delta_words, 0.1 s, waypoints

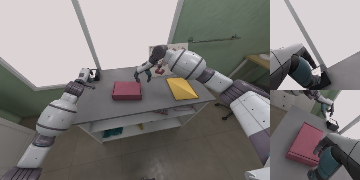R 67 499 542, 11 99 -2, -98 12 17, 57, tips 22 19 153, 30 97 154, 5 96 154. L -369 505 594, -3 77 64, 15 63 -76, 14, tips 21 -34 154, 23 -82 155, 9 -55 93. Base. Head -8 49. Camera 633, 0 75 66, 100 0 0

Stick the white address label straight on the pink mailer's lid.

R right 2 away 1 tipaway 0 close 1t500500500i500500500m500500500 L left 25 down 3 near 2 tipaway 3 ccw 8 tipright 2 open 1t499500500i500500500m500500500 B500500500
